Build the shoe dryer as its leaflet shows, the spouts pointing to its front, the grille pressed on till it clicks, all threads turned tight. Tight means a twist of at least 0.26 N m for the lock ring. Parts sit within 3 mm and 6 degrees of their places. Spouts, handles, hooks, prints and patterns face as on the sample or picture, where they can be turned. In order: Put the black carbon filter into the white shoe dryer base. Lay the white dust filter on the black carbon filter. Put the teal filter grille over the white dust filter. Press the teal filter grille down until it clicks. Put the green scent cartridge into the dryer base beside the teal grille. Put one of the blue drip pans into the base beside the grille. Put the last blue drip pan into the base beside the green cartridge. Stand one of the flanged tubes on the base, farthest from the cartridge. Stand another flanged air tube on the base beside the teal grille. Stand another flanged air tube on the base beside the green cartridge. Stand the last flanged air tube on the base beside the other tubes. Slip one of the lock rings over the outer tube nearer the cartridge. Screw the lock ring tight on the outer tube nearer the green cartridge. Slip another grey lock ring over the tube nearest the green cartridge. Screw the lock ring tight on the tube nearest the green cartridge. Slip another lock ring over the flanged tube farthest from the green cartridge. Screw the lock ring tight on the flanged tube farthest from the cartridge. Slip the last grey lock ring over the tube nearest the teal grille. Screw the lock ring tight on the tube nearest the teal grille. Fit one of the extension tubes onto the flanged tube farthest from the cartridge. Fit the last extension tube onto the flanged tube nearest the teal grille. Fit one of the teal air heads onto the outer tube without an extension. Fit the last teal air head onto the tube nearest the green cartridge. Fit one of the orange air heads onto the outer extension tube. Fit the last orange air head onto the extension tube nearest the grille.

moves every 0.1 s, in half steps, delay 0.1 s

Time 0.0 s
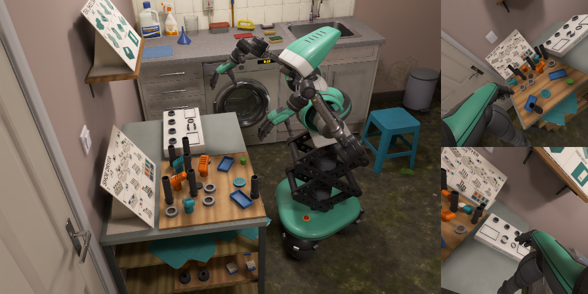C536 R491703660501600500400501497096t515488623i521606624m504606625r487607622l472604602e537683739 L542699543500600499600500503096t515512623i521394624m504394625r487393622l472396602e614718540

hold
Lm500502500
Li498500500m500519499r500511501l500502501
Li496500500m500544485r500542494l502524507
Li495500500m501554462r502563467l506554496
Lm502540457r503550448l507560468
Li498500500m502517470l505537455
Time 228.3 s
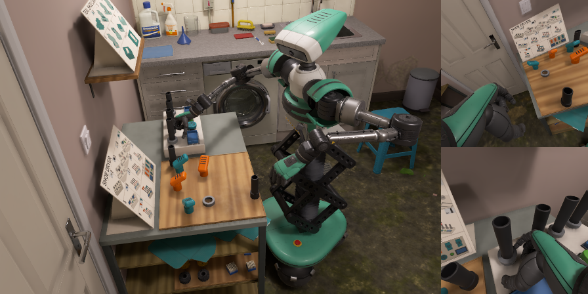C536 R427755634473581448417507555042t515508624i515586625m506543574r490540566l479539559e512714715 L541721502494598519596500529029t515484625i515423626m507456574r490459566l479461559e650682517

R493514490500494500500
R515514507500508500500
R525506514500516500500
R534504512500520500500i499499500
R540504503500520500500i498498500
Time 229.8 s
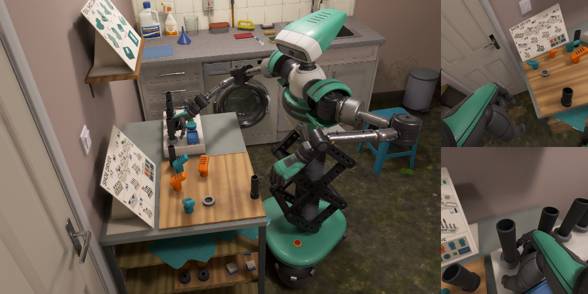C536 R425755632475581446415508551042t515508624i515586625m506543574r490540566l479539559e511713714 L541721502494598519596500528029t515484625i515423626m507456574r490459566l479461559e649682517

hold
hold
hold
hold
hold
R500502500
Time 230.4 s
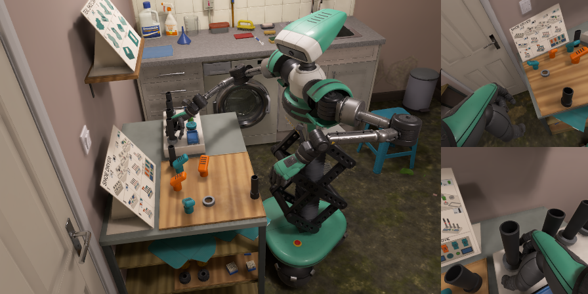C536 R424755632476580446414507550042t515508624i515586625m506543574r490540566l479539559e510713713 L541721502494598519596500528029t515484625i515423626m507456574r490459566l479461559e649682517

hold
hold
hold
R497500500504508502500
R494502502508516504500
R492504503511520504500
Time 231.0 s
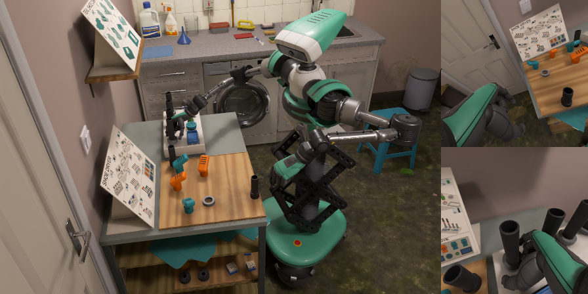C536 R424755632474581447415507552042t515508624i515586625m506543574r490540566l479539559e510713712 L541721502494598519596500528029t515484625i515423626m507456574r490459566l479461559e649682517

R492508503509518506500t500502500i500496500
R496520501t500505500i500494500
R498532501503504500500i500494500
R501524502t500504500i500494500
Rt500503500i500495500
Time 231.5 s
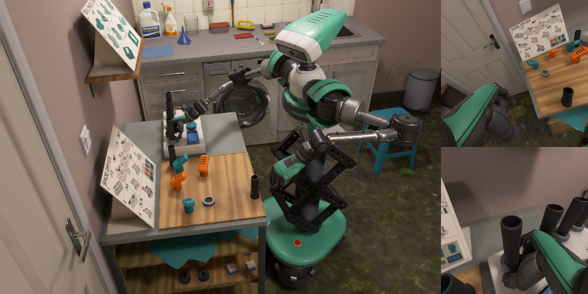C536 R422759633466583456421501561036t515511624i515581625m506543574r490540566l479539559e509716708 L541721502494598519596500528029t515484625i515423626m507456574r490459566l479461559e649682517

Rt500503500i500495500
Rt500499500i500499500
Rt500511499i501489499m500500499r500500499l500500499
Rt501523496i502477495m500500497r500500497l500500497
Rt502531493i503469492
Rm500500497r500500497l501501497
Rt502532492i504468491m500500497r500500497l501501498
Rm500500497l501501498
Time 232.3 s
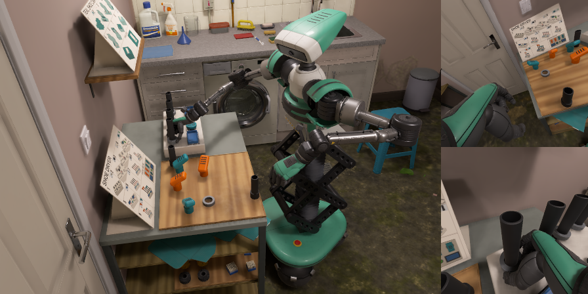C536 R422760633466583456421500562029t516515624i514577625m506543571r490540563l479539556e509716708 L541721502494598519596500528029t515484625i515423626m507456574r490459566l479461559e649682517

R502500499500506500500m500500497r500500497l500500498
R502500499500518500500
R503500498500528500500m500500497r500501497l500500498
R503500498500532500500e489506468
R503500498500530500500m500500497l500501498
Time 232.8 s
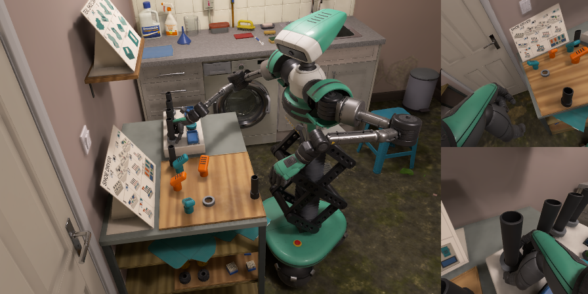C536 R422760633461583460428500570029t515516624i514577625m506543566r491540559l479540553e508718704 L541721502494598519596500528029t515484625i515423626m507456574r490459566l479461559e649682517

R503500498500530500500m500501498r499501499
R503500498500530500500
R503500498500532500500
R503500498500532500500m500501499r500501499l500501500
R503500498500530500500
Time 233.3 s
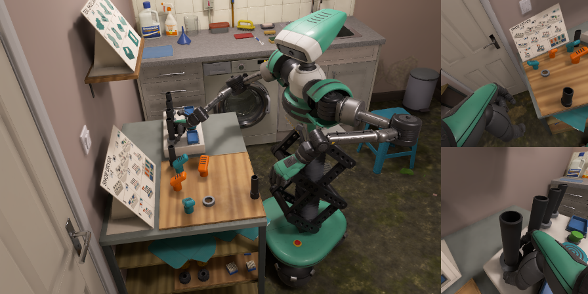C536 R422760633452583472450500586030t515516624i514577625m506544563r490542557l478541551e506720695 L541721502494598519596500528029t515484625i515423626m507456574r490459566l479461559e649682517

R503500498500530500500
R502500499500530500500
R502500499499532498500
R502500499499532498500e491494454
R502500496500530500500
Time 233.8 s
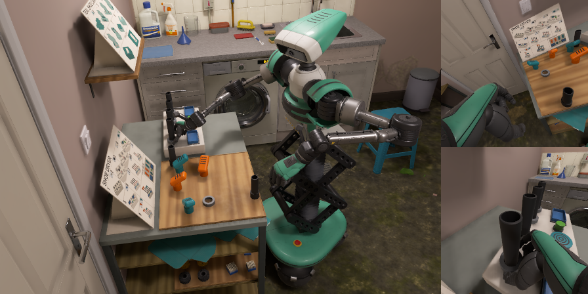C536 R423760632446583486475500597030t515515624i515576625m506545563r490542556l478542551e504721684 L541721502494598519596500528029t515484625i515423626m507456574r490459566l479461559e649682517

R502500496500530500500
R500500497500530500500
R500500497500530500500
R502502499500524500500
R502502499502514499500
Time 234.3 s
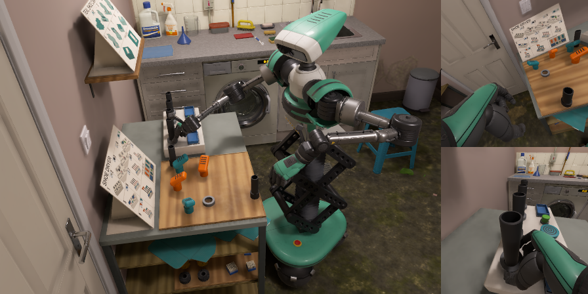C536 R422760632444583500501500600030t514515624i515576625m506545562r490542556l478542551e503719671 L541721502494598519596500528029t515484625i515423626m507456574r490459566l479461559e649682517

hold
hold
hold
R501502502500506500500
R501502502500510500500
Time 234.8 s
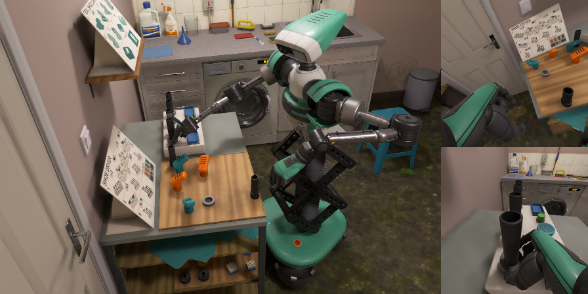C536 R423760632444583504507500600030t514516624i515576625m506545562r490542556l478542551e502718668 L541721502494598519596500528029t515484625i515423626m507456574r490459566l479461559e649682517

R503502500500510500500
hold
hold
hold
R500502500500506497500
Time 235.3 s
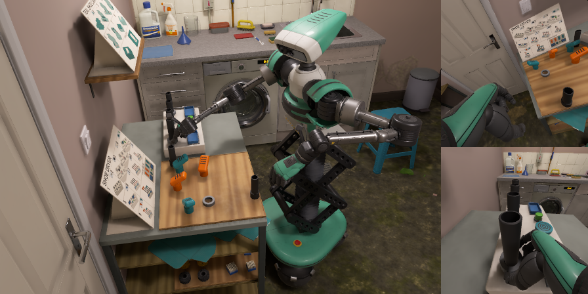C536 R423760632444583506512500599030t514516624i515576625m506545562r490542556l478542551e503718666 L541721502494598519596500528029t515484625i515423626m507456574r490459566l479461559e649682517

R500502500500510497500
R500502500500510500500
R501502502
Rt506532492r500501500
hold
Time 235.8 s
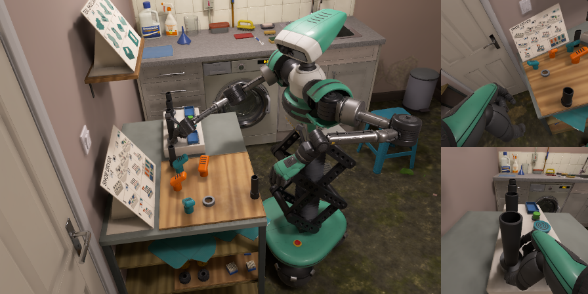C536 R422760632445583509517501599030t513516624i515576625m506545562r490542556l478542551e503717663 L541721502494598519596500528029t515484625i515423626m507456574r490459566l479461559e649682517

hold
R500502500502506499500
R500502500502510499500
R500502500500510500500
R501502502
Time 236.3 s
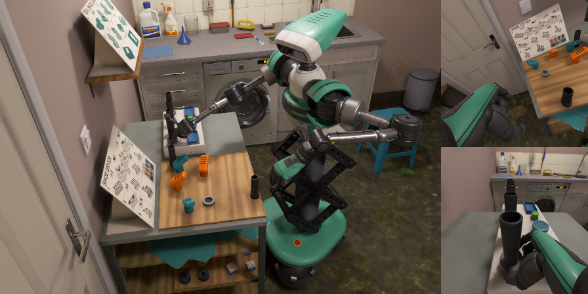C536 R422760632445583511520500598030t514516624i515576625m506545562r490543556l478542551e503716661 L541721502494598519596500528029t515484625i515423626m507456574r490459566l479461559e649682517

hold
hold
R500500500500500500500
hold
hold
Rt507532492
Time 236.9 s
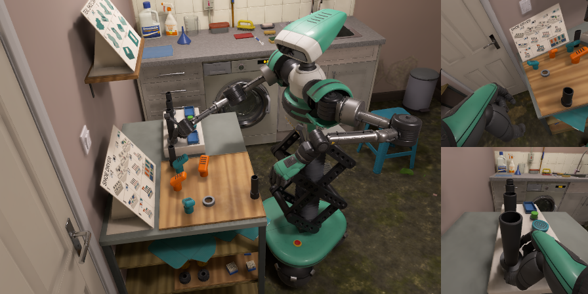C536 R422760632445583511521501598030t514516624i515576625m506545562r490543556l478542551e503716661 L541721502494598519596500528029t515484625i515423626m507456574r490459566l479461559e649682517

R500500500500500500500
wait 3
Rt507530492i503470491
Rt503515498i501485498
R501502502502500499500t500499500i501500500
R501502502502498499500i500501500
R501502502502494499500t501498500i500501500
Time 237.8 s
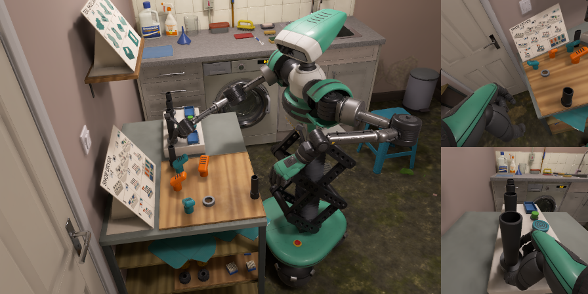C536 R423760632445583511519500598031t514515624i516578626m506545562r490543556l478542551e503716661 L541721502494598519596500528029t515484625i515423626m507456574r490459566l479461559e649682517

R500500503500482500500t500499500i499501500
R499500506500470500500t500497500i500502500
R499500506500464500500t500492500i500509500m500499505r500500503l500500502
R499500506500462500500t500493500i500508500m500499506r500498506l501498505
R501498504500462500500t500497500i499504500m500500506r500499503l500499503
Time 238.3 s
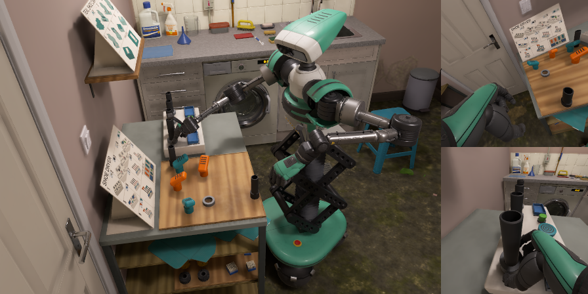C536 R422760632444583499498500600041t515508624i516585626m506544565r490543558l478542552e503720674 L541721502494598519596500528029t515484625i515423626m507456574r490459566l479461559e649682517

R499498506500462500500m500500506r500497504l501498505
R498500504500462500500i500499500m500499505r500499505
R498500504498462501500m500499504e505496561
R500500503498462501500r500500502l500500502
R498498504500462500500r500500501
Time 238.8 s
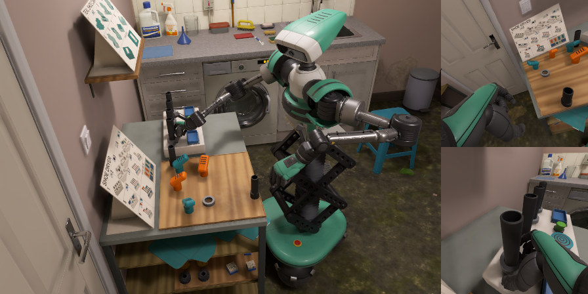C536 R422760632447583482468500595043t515507624i515586626m506543573r490540565l479539558e504721687 L541721502494598519596500528029t515484625i515423626m507456574r490459566l479461559e649682517

R498500504500462500500
R498498504500462500500
R498498504500462500500
R498498504500462500500t501502500i500498500
R498498504500462500500t501505500i500496500
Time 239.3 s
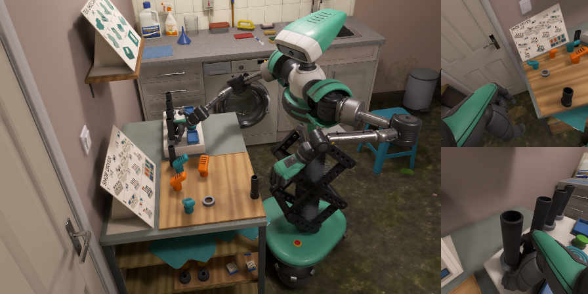C536 R422760632456583465438500578043t515507624i515586626m506543574r490540566l479539560e507720700 L541721502494598519596500528029t515484625i515423626m507456574r490459566l479461559e649682517

R498498504500464500500t500505500e510482540
R498500501498478501500t500504500i500496500
R498500501t500504500i500496500
Ri500496500
R498498501500500500500t500504500i500495500
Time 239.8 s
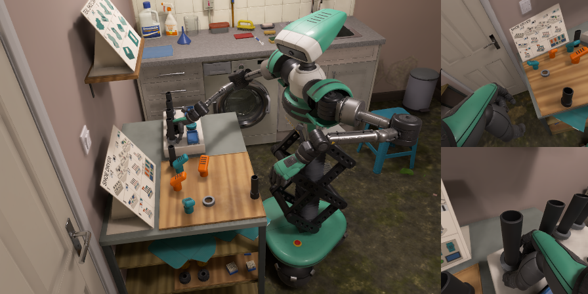C536 R422761633465583456421500562034t515513624i515581626m506543574r490540566l479539560e509717707 L541721502494598519596500528029t515484625i515423626m507456574r490459566l479461559e649682517

Rt500504500i500499500
Rt501510499i501489498m500500499r500500499l500500499
Rt501522496i502478495m500500497r500500497l500500497
Rt502531492i503469491l501500497
Rt502531492m500500497r500500497
Rt502533491i504469491m500500497r500500497l501501498
R501498502m500500497l500500498
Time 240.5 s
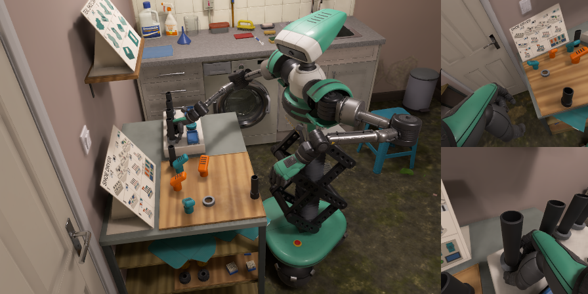C536 R422760633465583456421500562029t515516624i514577625m506543570r490540562l479540556e509717707 L541721502494598519596500528029t515484625i515423626m507456574r490459566l479461559e649682517

R501496502m500500497r500500497l500500498
Ri505468491m500500497l500500498
Rm500500497r500501497l500501498
hold
Rm500501498r500501498l500501498
R501498502500506500500
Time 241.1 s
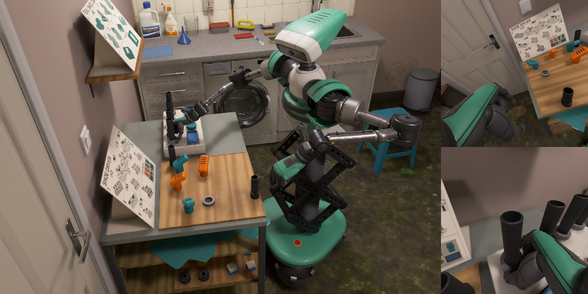C536 R422760633465583456421500562029t515516624i514577625m506543565r490541558l479541553e509717707 L541721502494598519596500528029t515484625i515423626m507456574r490459566l479461559e649682517

R503498500500518500500
R504498499500528500500m500501499r499501499l500501499
R504498499500532500500
R504498502502528499500
R504498502502520499500t507531492r500501499
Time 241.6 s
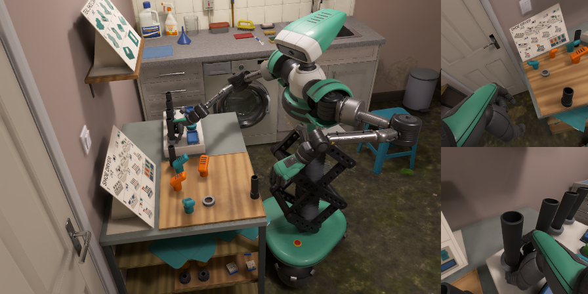C536 R422760632459583461432500573029t511517624i515578625m506545563r490542556l478542551e508719703 L541721502494598519596500529029t515484625i515423626m507456574r490459566l479461559e649682517

R504498502500514500500
R504498502501512502500
R504498502501512502500
R504498502501512502500
R502498503503514500500t509531492
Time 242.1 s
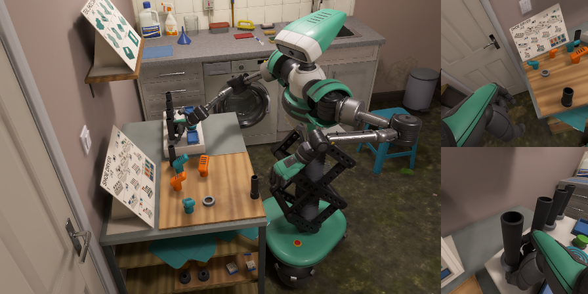C536 R422760632455583466441501581029t511517624i515578625m506545563r490543556l478542551e507720699 L541721502494598519596500528029t515484625i515423626m507456574r490459566l479461559e649682517

R504498502502514499500
R501498502500496500500
Rt512530492
hold
hold
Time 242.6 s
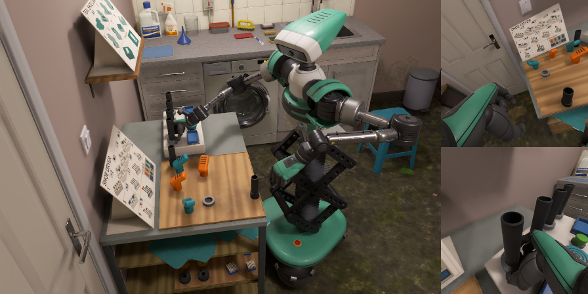C536 R422760632455583466441501581029t511517624i516578626m506545563r490543556l478542551e507720698 L541721502494598519596500528029t515484625i515423626m507456574r490459566l479461559e649682517

hold
Rt506516498i501483497
R503496500t500499500i500499500
Ri500501500
Rt501499500i500501500
